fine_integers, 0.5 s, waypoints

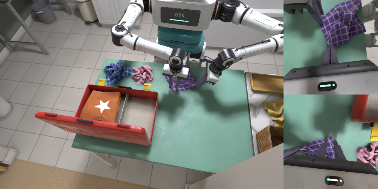R 402 41 34, 0 0 -100, -3 -100 0, 28. L 361 177 39, 3 -31 -95, -99 -11 0, 2. Base. Camera 979 109 932, -46 -23 -86, -29 95 -9
40159,4140,3351,31388,-534,-10,2826,36100,17701,3885,21701,-19348,3462,201,0,0,0

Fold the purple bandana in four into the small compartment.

40237,3801,3336,30771,-6216,-15,2826,36101,17706,3880,21699,-19344,3458,0,16,-7,-2
